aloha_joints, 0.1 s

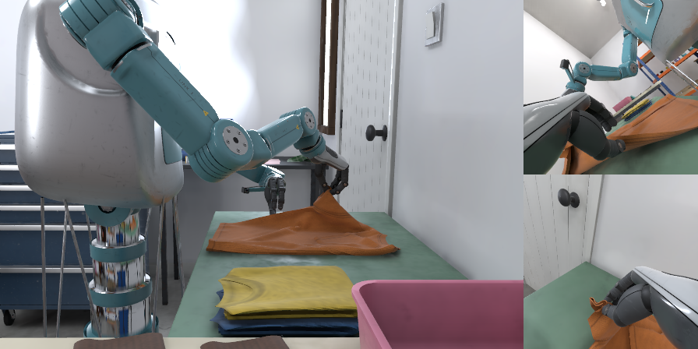R joints 44 0 -55 81 15 -64 62, 512 114 891, -5 42 -91, 100 9 -1, 0, tips 14 43 122, 20 56 125, 3 55 124. L joints 20 37 -39 71 139 -69 -109, 377 139 829, -1 -76 -65, -13 64 -76, 27, tips 15 -26 124, 21 -67 125, 4 -68 125. Torso joints 347. Base. Camera 304 -1015 1097, 3 99 -15, 100 -3 1
[0.355, 0.653, -0.678, 1.233, 2.418, -1.208, -1.902, 0.28, 0.015, -0.026, 0.124, 0.021, -0.067, 0.125, 0.004, -0.068, 0.125, 0.765, -0.008, -0.963, 1.420, 0.255, -1.110, 1.087, 0.00, 0.014, 0.043, 0.122, 0.020, 0.056, 0.125, 0.003, 0.055, 0.124, 0.347, 0.000, 0.000, 0.000]

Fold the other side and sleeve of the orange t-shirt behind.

[0.357, 0.619, -0.686, 1.206, 2.402, -1.200, -1.917, 0.28, 0.015, -0.025, 0.124, 0.021, -0.068, 0.125, 0.004, -0.068, 0.125, 0.765, -0.008, -0.963, 1.420, 0.255, -1.110, 1.087, 0.00, 0.019, 0.072, 0.107, 0.019, 0.034, 0.114, 0.004, 0.045, 0.119, 0.347, 0.000, 0.000, 0.000]
